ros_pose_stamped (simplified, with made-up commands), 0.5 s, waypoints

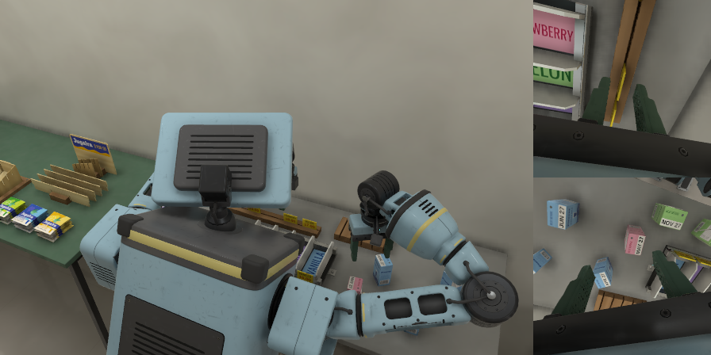R 330 -297 234, 0 0 -100, -51 86 0, 72. L 565 50 101, -1 0 -100, 100 -1 -1, 30. Base. Camera -495 -457 1104, 70 38 -61, 44 -90 -5
right_pose: {position: {x: 0.3298, y: -0.2975, z: 0.2336}, orientation: {x: -0.264, y: 0.965, z: -0.002, w: 0.002}}
right_gripper: {position: 0.0722}
left_pose: {position: {x: 0.5651, y: 0.0504, z: 0.1006}, orientation: {x: -0.710, y: -0.704, z: 0.002, w: 0.002}}
left_gripper: {position: 0.0297}
base: {forward: 0.0000, left: 0.0000, turn_left: 0.000}

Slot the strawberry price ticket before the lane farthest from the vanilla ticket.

right_pose: {position: {x: 0.3300, y: -0.2975, z: 0.2339}, orientation: {x: -0.264, y: 0.965, z: -0.002, w: 0.001}}
left_pose: {position: {x: 0.5661, y: 0.0402, z: 0.0882}, orientation: {x: -0.710, y: -0.704, z: 0.000, w: 0.001}}
base: {forward: 0.0000, left: -0.0001, turn_left: 0.000}
